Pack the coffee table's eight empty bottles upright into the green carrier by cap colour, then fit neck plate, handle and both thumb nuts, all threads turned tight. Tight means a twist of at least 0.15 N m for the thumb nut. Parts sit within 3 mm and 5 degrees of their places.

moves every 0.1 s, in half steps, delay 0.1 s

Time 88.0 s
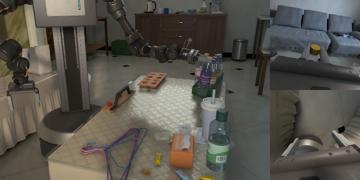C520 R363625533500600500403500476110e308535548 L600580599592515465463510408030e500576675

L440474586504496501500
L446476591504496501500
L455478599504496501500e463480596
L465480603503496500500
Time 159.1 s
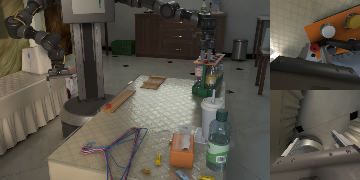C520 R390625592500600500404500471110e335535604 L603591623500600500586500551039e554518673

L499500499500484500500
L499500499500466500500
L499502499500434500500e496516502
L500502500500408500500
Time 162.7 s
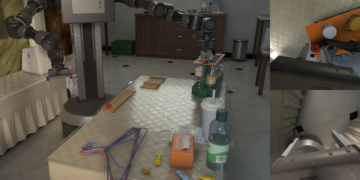C520 R390625592500600500404500471110e335535604 L603591623500600500572500569039e543519660

L500500500500436500500
L500500500500476500500
hold
hold
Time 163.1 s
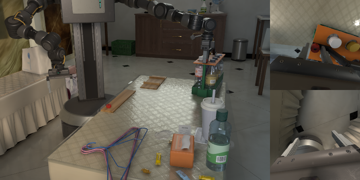C520 R390625592500600500404500471110e335535604 L603591623500600500541500591039e543519660

L500500500500502500482
hold
L500500500500500500500
hold
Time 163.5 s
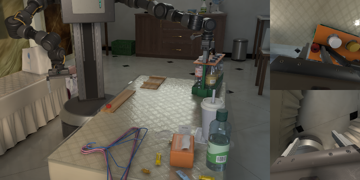C520 R390625592500600500404500471110e335535604 L603591623500600500542500591030e543520660

hold
hold
L500498500500508500500
L500498500500546500500
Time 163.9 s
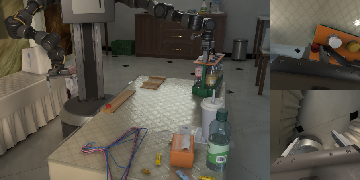C520 R390625592500600500404500471110e335535604 L603591623500600500543500590027e543520660

L500498500500586500500e495526506
L500498500500608500500
L500498500500612500500
L500498500500612500500
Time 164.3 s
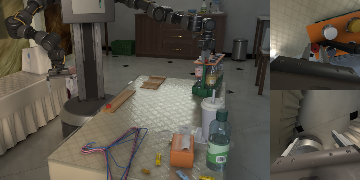C520 R390625592500600500404500471110e335535604 L603591622500600500587500549027e542524661

L500498500500612500500e497544524
L500498500500612500500
L500498503500610500500
L500498503500612500500
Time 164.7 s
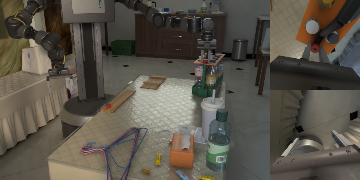C520 R390625592500600500404500471110e335535604 L603591622500600500595500469027e541533666

L500498503500612500500
L501498501500610500500
L501498501500610500500
L501498501500612500500
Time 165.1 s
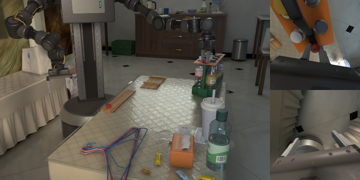C520 R390625592500600500404500471110e335535604 L603591622500600500542500409027e542538670

L501498501500612500500
L501498501500610500500
L501498501500612500500
L501498501500610500500
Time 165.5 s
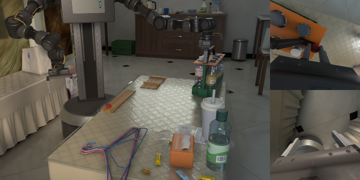C520 R390625592500600500404500471110e335535604 L603591623500600500452500412027e544538673

L500498500501612499500
L500498500501612499500
L500498500500612500500e529460504
L500498500500612500500
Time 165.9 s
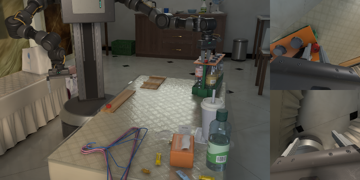C520 R390625592500600500404500471110e335535604 L603591623500600500403500475027e548533674

L500498500500614500500
L500498500501612501500
L499496499503610500500
L499496499500612500500
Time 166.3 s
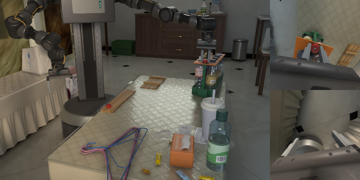C520 R390625592500600500404500471110e335535604 L603591623500600501416500555027e553523674

L499496499500612500500
L497496500500612500500
L497496500500612500500e503490497
L500496500500610500500e500502500
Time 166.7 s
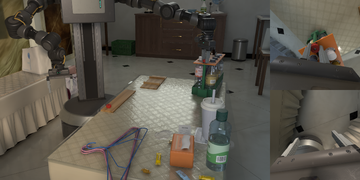C520 R390625592500600500404500471110e335535604 L603592623501600500484500599027e554519673

L500496500500612500500
L500496500500612500500e500500500
L500496500501604501500e499502501
L500496500500568500500
